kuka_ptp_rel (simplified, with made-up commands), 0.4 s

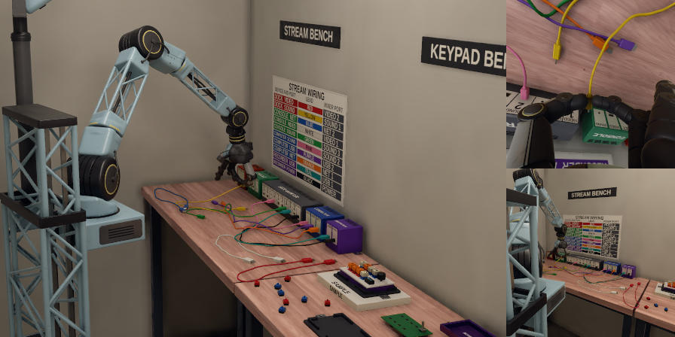R joints -38 38 -29 98 33 38 -102, 773 225 83, 20 10 -97, -8 99 8, 5, tips 0 -16 158, 30 115 165, 0 11 160, -30 115 165. Torso joints 470. Base. Camera -899 -2158 818, 57 79 -23, 81 -58 1

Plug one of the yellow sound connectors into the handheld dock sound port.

PTP_REL {A1 -8.90, A2 0.49, A3 -4.54, A4 -1.77, A5 -0.94, A6 1.91, A7 14.10}
GRIP(0.0)
SET_thumb({thumb_x 0.0, thumb_y 2.0, thumb_z -0.9})
SET_index({index_x 0.0, index_y -3.2, index_z 1.3})
SET_middle({middle_x 0.0, middle_y -3.1, middle_z -2.9})
SET_ring({ring_x 0.0, ring_y -2.4, ring_z 1.6})
SET_torso({t1 -0.9})
